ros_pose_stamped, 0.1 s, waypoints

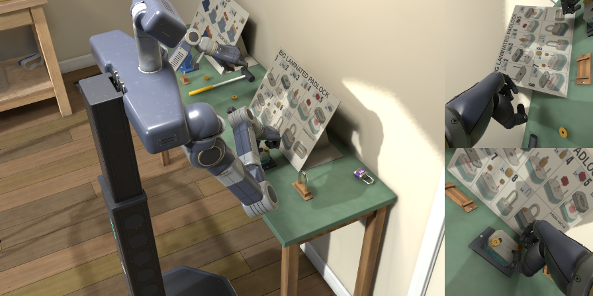R 428 76 57, 1 1 -100, 99 15 1, 14, tips 17 26 106, 17 68 108, 6 43 74, -10 41 66, -22 40 59. L 496 426 183, 49 13 -86, -64 73 -25, 14, tips 17 -26 106, 17 -68 108, 7 -43 74, -10 -40 66, -22 -39 59. Base. Camera -298 -1254 1346, 30 71 -64, 90 -42 -5
right_pose: {position: {x: 0.4281, y: 0.0763, z: 0.0570}, orientation: {x: 0.652, y: 0.759, z: 0.007, w: 0.001}}
right_gripper: {position: 0.0142}
right_thumb: {thumb_x: 0.0170, thumb_y: 0.0263, thumb_z: 0.1061}
right_index: {index_x: 0.0171, index_y: 0.0679, index_z: 0.1077}
right_middle: {middle_x: 0.0065, middle_y: 0.0433, middle_z: 0.0740}
right_ring: {ring_x: -0.0098, ring_y: 0.0407, ring_z: 0.0659}
right_little: {little_x: -0.0218, little_y: 0.0398, little_z: 0.0587}
left_pose: {position: {x: 0.4955, y: 0.4260, z: 0.1830}, orientation: {x: -0.368, y: 0.892, z: -0.036, w: 0.258}}
left_gripper: {position: 0.0143}
left_thumb: {thumb_x: 0.0171, thumb_y: -0.0262, thumb_z: 0.1064}
left_index: {index_x: 0.0171, index_y: -0.0680, index_z: 0.1077}
left_middle: {middle_x: 0.0066, middle_y: -0.0432, middle_z: 0.0737}
left_ring: {ring_x: -0.0097, ring_y: -0.0404, ring_z: 0.0656}
left_little: {little_x: -0.0215, little_y: -0.0393, little_z: 0.0592}
base: {forward: 0.0000, left: 0.0000, turn_left: 0.000}

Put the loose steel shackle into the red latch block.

right_pose: {position: {x: 0.4281, y: 0.0744, z: 0.0664}, orientation: {x: 0.654, y: 0.756, z: 0.007, w: 0.001}}
right_gripper: {position: 0.0144}
right_thumb: {thumb_x: 0.0171, thumb_y: 0.0263, thumb_z: 0.1061}
right_index: {index_x: 0.0170, index_y: 0.0677, index_z: 0.1076}
right_middle: {middle_x: 0.0065, middle_y: 0.0433, middle_z: 0.0743}
right_ring: {ring_x: -0.0098, ring_y: 0.0399, ring_z: 0.0658}
right_little: {little_x: -0.0208, little_y: 0.0388, little_z: 0.0597}
left_pose: {position: {x: 0.4951, y: 0.4260, z: 0.1829}, orientation: {x: -0.365, y: 0.895, z: -0.035, w: 0.255}}
left_gripper: {position: 0.0147}
left_thumb: {thumb_x: 0.0174, thumb_y: -0.0263, thumb_z: 0.1064}
left_index: {index_x: 0.0169, index_y: -0.0680, index_z: 0.1076}
left_middle: {middle_x: 0.0066, middle_y: -0.0439, middle_z: 0.0730}
left_ring: {ring_x: -0.0098, ring_y: -0.0404, ring_z: 0.0657}
left_little: {little_x: -0.0209, little_y: -0.0399, little_z: 0.0576}
base: {forward: -0.0001, left: 0.0001, turn_left: 0.000}
